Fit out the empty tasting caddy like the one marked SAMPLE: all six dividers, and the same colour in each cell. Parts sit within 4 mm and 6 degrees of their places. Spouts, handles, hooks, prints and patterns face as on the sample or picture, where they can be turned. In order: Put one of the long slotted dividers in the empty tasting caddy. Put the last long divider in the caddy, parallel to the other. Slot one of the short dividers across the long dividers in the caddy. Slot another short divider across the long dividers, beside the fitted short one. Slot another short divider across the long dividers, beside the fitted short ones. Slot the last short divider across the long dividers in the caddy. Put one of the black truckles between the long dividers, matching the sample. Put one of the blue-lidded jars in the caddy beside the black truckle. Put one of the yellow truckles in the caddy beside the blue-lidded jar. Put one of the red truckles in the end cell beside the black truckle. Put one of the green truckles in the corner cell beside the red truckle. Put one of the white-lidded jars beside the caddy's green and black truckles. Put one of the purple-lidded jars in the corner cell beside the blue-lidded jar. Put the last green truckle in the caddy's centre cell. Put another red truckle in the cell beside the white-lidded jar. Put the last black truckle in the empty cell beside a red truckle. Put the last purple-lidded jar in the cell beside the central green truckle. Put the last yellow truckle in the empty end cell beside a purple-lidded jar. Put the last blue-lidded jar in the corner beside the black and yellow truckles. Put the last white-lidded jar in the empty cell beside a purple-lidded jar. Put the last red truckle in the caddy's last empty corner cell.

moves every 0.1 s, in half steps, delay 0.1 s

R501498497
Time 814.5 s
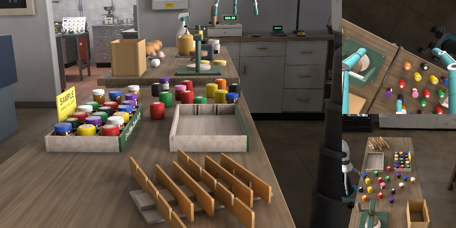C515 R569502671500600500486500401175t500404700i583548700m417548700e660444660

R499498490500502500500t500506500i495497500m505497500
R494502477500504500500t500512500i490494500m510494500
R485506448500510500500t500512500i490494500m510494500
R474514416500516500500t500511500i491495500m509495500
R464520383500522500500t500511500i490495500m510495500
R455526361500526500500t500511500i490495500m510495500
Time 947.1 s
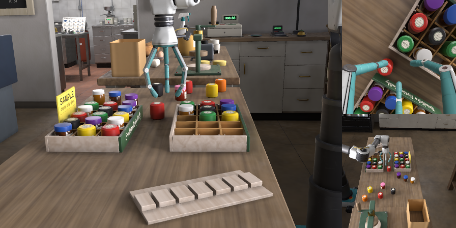C515 R495559544501600500491500400062t500463700i532519699m467519700e547475618

R462510538500550500500
R479506520501530502500
hold
hold
hold
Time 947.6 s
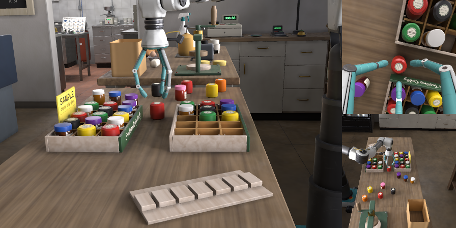C515 R489561551501600499463500407062t500463700i532519699m467519700e548477620

hold
R501514497
R501532497
R501550497502498499500
R501554497t500503500i498499500m503499500
R501542497503500501500t500505500i496497500m505498500
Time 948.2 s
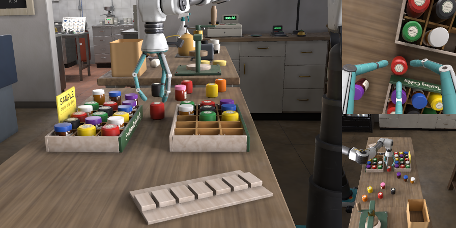C515 R488565551501600500463500407062t500463700i532519699m467519700e549479619

R503524497t500505500m505498500
Rt500505500i496497500m505497500
R501502497t500505500i496498500m505497500
R501500497t500505500i496498500m505497500
Rt500505500i496498500m505497500
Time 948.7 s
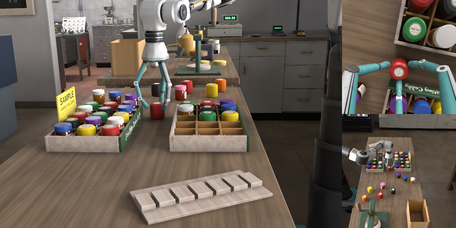C515 R488571551500600501463501407048t500470700i527515699m474515700e549482618

Rt500500499i496498500m500499500
Rt500505499i494497499m507496498
R502496499t500513496i484491495m517490494
R502484499t500522494i476486491m526485490
R503466497500498500500t500522493i475485490m527484490e496478506
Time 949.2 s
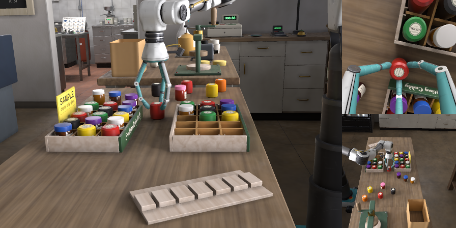C515 R488571551500600501463501407042t500473699i524514699m477514699e549482618

R506430492500492500500t500520494i475485491
R510402484500482500500
R522392465500456500500
R536404444500428500500
R547432426499406498500
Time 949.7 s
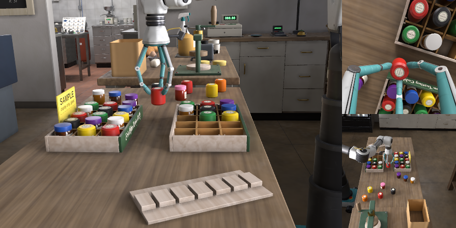C515 R490557548500600500476500403040t500475698i523513699m478514699e548475619

R552462416499392498500e482474466
R554484415501388497500e482480458
R555496412500386500500
R555502412500384500500
R555506412500384500500
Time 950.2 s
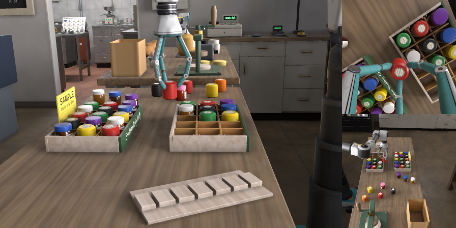C515 R500550532500600500547500412040t500475698i523513699m478514699e544469613

R554510415500388500500
R550510421500396500500
R543508438500418500500
R531506454500440500500i474486491m525483491
R518502473498466501500
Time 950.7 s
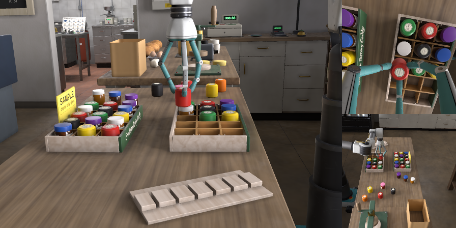C515 R510553517500600501593500463040t500475698i523513699m478514699e542470603

hold
R504498494500494500500
hold
R501498497
R501498497500500500500
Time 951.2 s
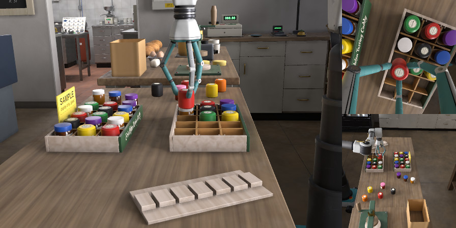C515 R511553515500600500596500474040t500474698i523514699m477514699e541470601

R501500497t500517496i478487492m524485492e500498500
R501516497t500514497i481488493m520487493e499502498
R501536497t500512497i483490494m518489494
R501562497t500511498i485491495m516490495
R501578497t500511498i486492496m515491496
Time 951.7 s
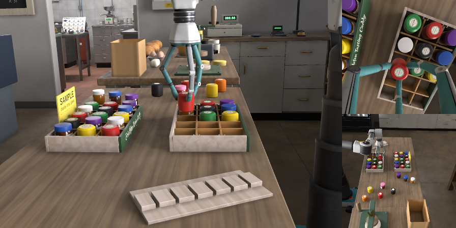C515 R511556514500600500596500474040t500474699i523514699m477513699e541470600

R501574497t500510498i487493496m514491496
R501558497t500508498i491495497m511494497
R501536497t500503499i497498499m504498499
Rt500499500i501500500m500501500
R502508499m499500500
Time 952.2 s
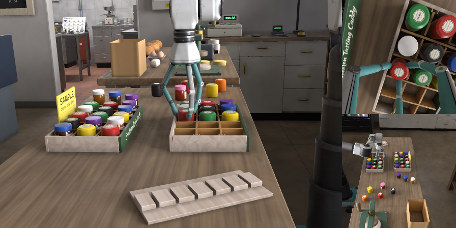C515 R511569514500600500596500474042t500473699i524514699m476514699e542477599

Rt500498500i501501500m498500500
Rt500498500i501501500m498501500
Rt500495500i503502500m496502500
Rt500495500m497502500
Rt500495500
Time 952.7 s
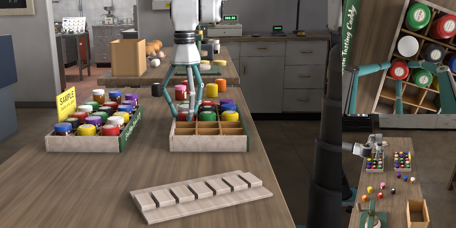C515 R511569514500600500596500474050t500470699i527516699m472516700e543478599

R501496497t500496500
R501482497
R501464502500502500500
R498442520500508500500t500501501
R492428547500518500500t500498501i504502500m496502500
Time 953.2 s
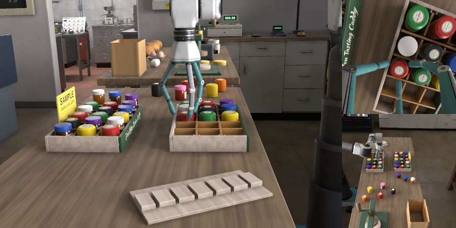C515 R511566515500600500596500473054t500465699i528517699m471516700e542477599

R481436590500532500500
R473454629500544500500m497502500e526472611
R468474658500554500500e537478625
R463486670500558500500
R464496674502560499500
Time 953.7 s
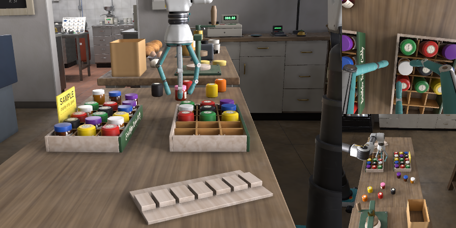C515 R506557536500600499586500450061t500463700i532518699m468518700e546471616

R464498674502562499500
R464498674502562499500
R464498672500562500500e561490596
R464498674500562500500
R464500674500560500500
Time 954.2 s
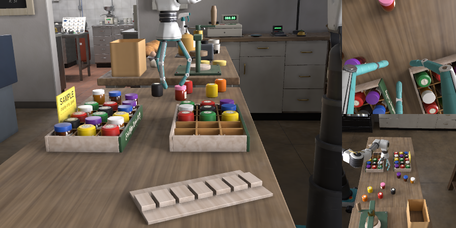C515 R498557571500600499558500419061t500463700i532518699m468519700e557470638

R462502674502560499500
R462504674502560499500
R462506674502562499500e545498546
R464508672500560500500e541494541
R466512665501558502500
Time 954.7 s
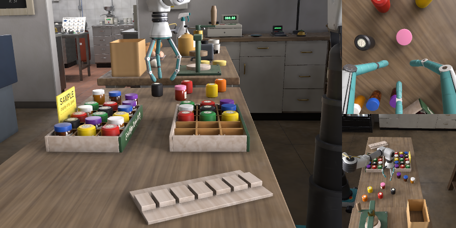C515 R491558606501600499520499402061t500463700i532518699m468519700e568469652

R470514651503552501500
R477512617503542501500
R484510581503530501500
R492504545
hold
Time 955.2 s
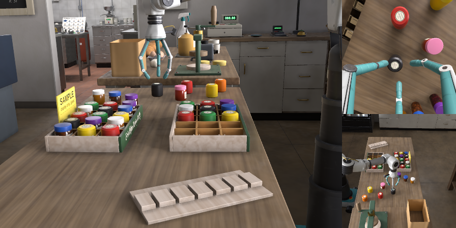C515 R485561631500600499489500401061t500463700i532518699m468519700e572469656

R500498506
hold
hold
hold
R503516497
R503534497
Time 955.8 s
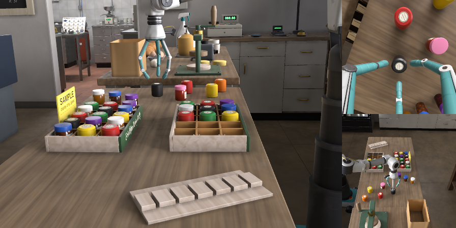C515 R485561633500600500487500401061t500463700i532518699m468519700e573469656

R503550495
R501554496500500500500t500503500i498499501m502499500
R501540497t500505500i496498501m504497500
R503524497t500505500i496498500
R501508497t500506500i495497500m504497500
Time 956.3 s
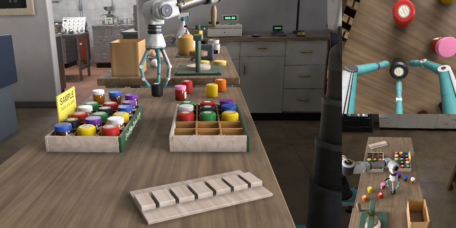C515 R485570633500600500487500401055t500467700i530517700m470517700e572474655

Rt500506500i495497500m505498500
Rt500506500m505498500
Rt500506500i495497500m505498500
Rt500504499i495497499m505497499
Rt500511496i484491495m515491495
R503496497t500519494i475485491m524485491
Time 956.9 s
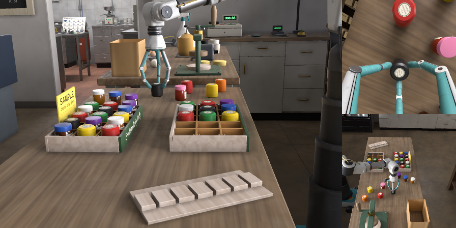C515 R485571633500600500487500401044t500473700i525515700m475515700e572474654

R503484497t500521493i473484490m527484490
R503464495e499480504
R503428489500498500500
R506400475500496500500
R512392441500488500500t500518495
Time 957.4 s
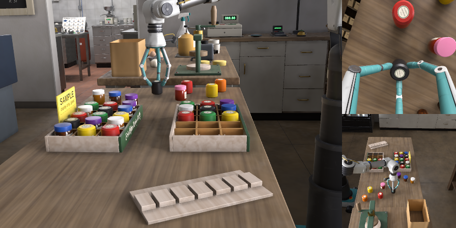C515 R485567633500600500487500401040t500476698i523514699m476514699e572472655

R521402403500482500500
R527432369499474498500e480476485
R530460347499470498500e468486473
R532482336499466498500e460498462
R533492331500466500500e456504456
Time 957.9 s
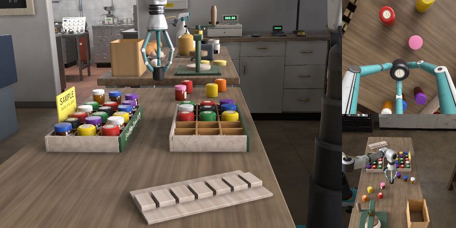C515 R488551615500600500500500400040t500476698i523514699m476514699e570465655

R534496329500464500500e454508450
R536496328500464500500e449508441
R536496328500464500500e447508433
R535496331500466500500e443508424
R535498331497466499500e443508418
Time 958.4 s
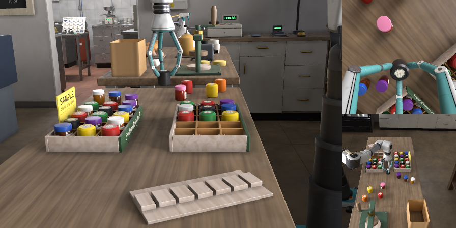C515 R494550581500600500524500403040t500476698i523514699m476514699e560466644

R535500331497466499500
R534500329498464501500
R534500329500464500500
R534500329500464500500
R534500329500466500500e456506378
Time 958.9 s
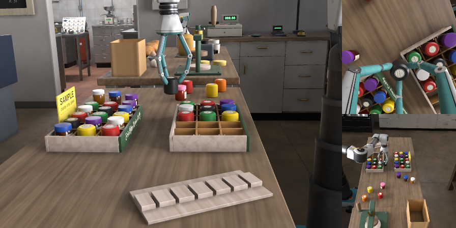C515 R501551548500600500547500412040t500476698i523514699m476514699e549468625

R535502331498466501500i473485490e461502374
R536504333498466501500e468502370
R534506340498468501500e477508371
R530508353499470503500
R523508385499476503500
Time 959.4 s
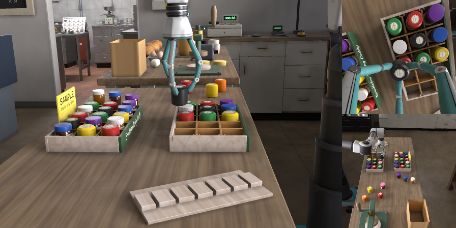C515 R507552515501600500566499425040t500476698i523514699m476514699e541469599

R517506418499482503500
R512502454
R508500479500496500500
hold
hold
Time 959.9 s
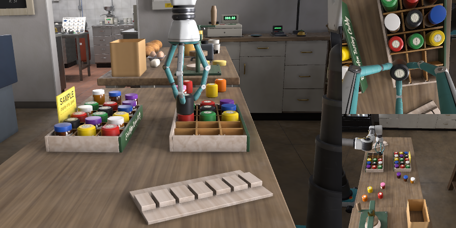C515 R510553499500600500574500433040t500476698i523514699m476514699e540471586

R501498497
hold
R501500497t500516496i476486491m524487491
R502516499t500513497i479488493m521489493
R501536504t500511498i482489494m519490494
R501564504t500510498i483490494m517491495
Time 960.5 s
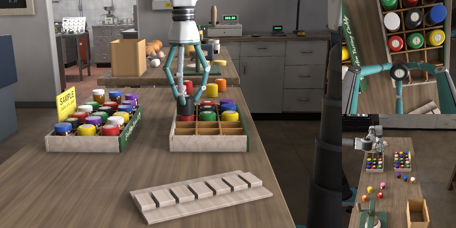C515 R510554499500600500574500433040t500475699i523514699m476514699e540471585

R499580503t500510498i484491495m515492495
R500576500t500509498i485492495m515492496
R502560499t500507499i489494497m511494497
R504538499t500502499i496498499m504498499
Rt500500499i501500500m500501500
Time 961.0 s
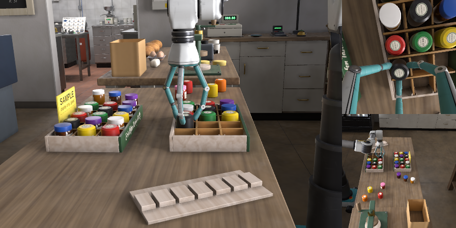C515 R510568499501600500574500433041t500474699i523513699m476514699e542479584

R501506497t500499500i501501500m499501500
Rt500499500i501501500m499501500
Rt500498500i501501500m498501500
Rt500495500i504502500m496502500
Rt500495500i504503500m496502500
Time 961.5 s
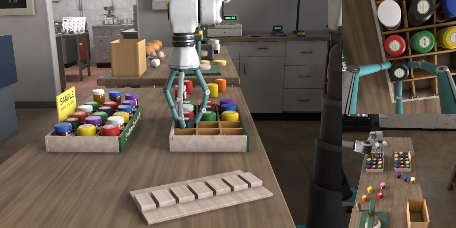C515 R510570499500600500574500433047t500471699i526515699m474516699e542480584

Rt500495500i505503500m496502500
Rt500495501m496502501
R502498499t500494501i505503500
R500484500m497501500
R497466503500502500500t500494501i500500501m498501500
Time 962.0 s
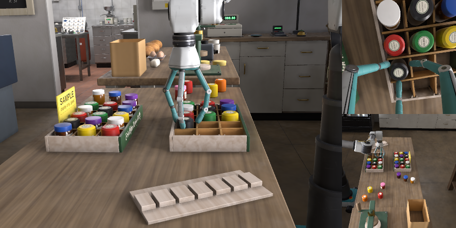C515 R510569499500600500574500433056t500468699i531518699m470517700e542480584

R487442519500512500500i498499500m501500500e492464520
R478426541500524500500i499500500m501500500
R457434579502544499500t500501500
R437454615502562499500
R422474641502576499500
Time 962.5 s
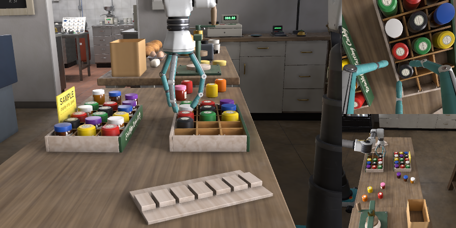C515 R505559507500600500563500423059t500463700i531518699m469518699e541474590

R415488652500584500500
R414494656500586500500
R414498656500586500500e519496582
R414500656503586501500e519496572
R412502655503586501500e517496560
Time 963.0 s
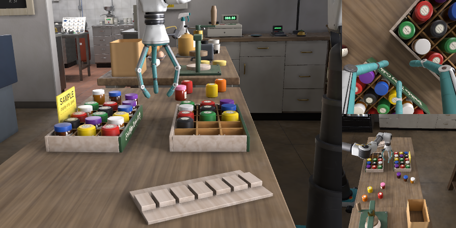C515 R488557537501600500511499401059t500464700i531518699m469518699e544473609

R412506655503586501500e516500548
R414508655501586502500e512502538
R420512646500582500500
R428516633500574500500
R443516603503556501500
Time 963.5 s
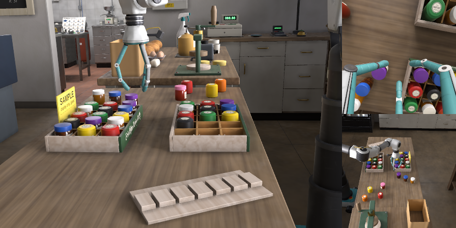C515 R471559568501600500455500411059t500464700i531518699m469518699e547473618

R460512572503540501500
R479506538
hold
R499498504501504502500
hold
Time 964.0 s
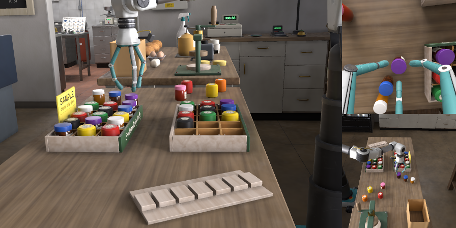C515 R464561580501600500436501423059t500464700i531518699m469518699e547474618

hold
hold
R503514497
R503530497
R503546497
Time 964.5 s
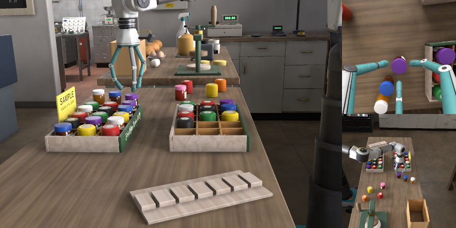C515 R464562580500600500436500424059t500464700i531518699m469518699e547474619

R503550497t500504500i498499500m502498500
R503540497t500506500i496497500m504497500
hold
R501508497t500506500i496497500m504498500
Rt500506500i496498500m505498500
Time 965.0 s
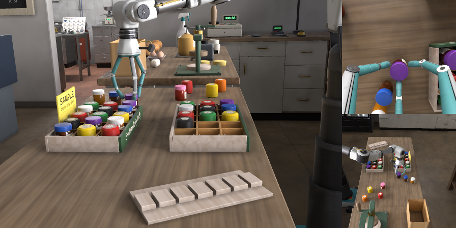C515 R464570580500600500436500424049t500470700i528516699m473515700e547479616

Rt500506500i496498500m504498500
Rt500501499i496498500m504498500
R503498497t500502499i499500500m501499500
Rt500510497i490494497m510493497
R504496499t500518495i481489494m520488493
R503482497t500523493i474485491m527484490
R503460497e496476508
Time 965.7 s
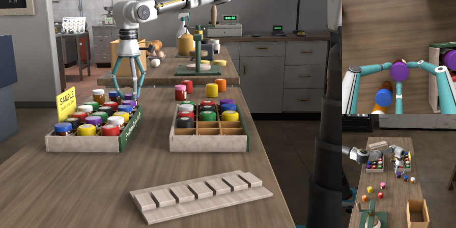C515 R464571580500600500436500423040t500475699i523514699m477514699e548479616

R508422487500496500500i475484491
R519394475500488500500t500520494m527484490
R544390441500472500500
R567406411500456500500
R590438382500444500500e499476509
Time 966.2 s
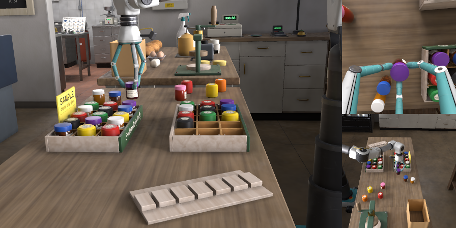C515 R467557577500600500440500420039t500476699i523514699m477514699e548472621

R602466368502436499500e496488495
R609486359500430500500e492498484
R612494354499428498500e488500470
R612496354499428498500
R611498352499428498500
